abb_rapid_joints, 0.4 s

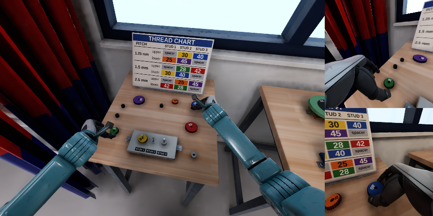R joints 30 16 -28 79 -12 -52 103, 641 -213 764, 52 39 -76, 59 -80 0, 30, tips 16 15 124, 16 76 125, 6 44 68. L joints 16 30 -35 118 -8 -76 101, 498 194 803, 38 -36 -85, -69 -72 0, 39, tips 15 -9 124, 15 -84 126, 6 -44 74. Torso joints 281. Base. Head -4 50. Camera 155 -5 1332, 64 -4 -77, -7 -100 0
T_ROB_R: MoveAbsJ [30.5,15.9,-27.8,79.2,-12.5,-51.5,102.9], vmax, fine, tool0;
T_ROB_R: g_MoveTo 30.0;
T_ROB_R: Set_thumb [15.6,15.1,124.3];
T_ROB_R: Set_index [16.0,76.3,125.3];
T_ROB_R: Set_middle [6.3,43.9,68.1];
T_ROB_L: MoveAbsJ [16.2,30.1,-34.7,117.7,-8.3,-76.2,100.8], vmax, fine, tool0;
T_ROB_L: g_MoveTo 39.4;
T_ROB_L: Set_thumb [15.3,-9.3,124.2];
T_ROB_L: Set_index [14.9,-83.7,125.6];
T_ROB_L: Set_middle [6.3,-43.6,74.0];
Set_torso [281.0];
Set_base [0.0,0.0,0.0];
Set_head [-4.0,50.0];

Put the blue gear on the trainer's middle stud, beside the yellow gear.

T_ROB_R: MoveAbsJ [29.8,17.1,-27.6,86.7,-9.8,-56.9,99.8], vmax, fine, tool0;
T_ROB_R: g_MoveTo 15.4;
T_ROB_R: Set_thumb [16.5,32.5,121.4];
T_ROB_R: Set_index [17.4,60.4,122.3];
T_ROB_R: Set_middle [6.3,43.9,64.1];
T_ROB_L: g_MoveTo 39.3;
T_ROB_L: Set_thumb [14.6,-9.4,124.2];
T_ROB_L: Set_index [14.9,-83.9,125.6];
T_ROB_L: Set_middle [6.3,-43.2,73.6];
Set_base [0.0,-0.1,0.0];
